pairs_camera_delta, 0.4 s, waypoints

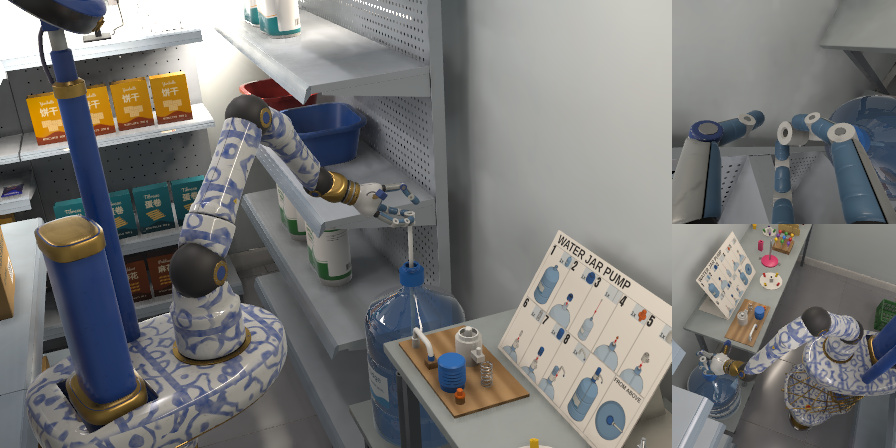R 183 -28 1957, 91 29 29, -38 87 32, 33, tips 0 -34 147, 18 8 147, -18 8 147. Camera 1001, -9 -91 -41

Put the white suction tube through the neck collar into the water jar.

position x=+8 y=+67 z=+34 rotation rx=-0.1 ry=-0.4 rz=-0.2 grip=-15 thumb thumb_x=+0 thumb_y=+0 thumb_z=+0 index index_x=-16 index_y=-1 index_z=-6 middle middle_x=+16 middle_y=-2 middle_z=-7
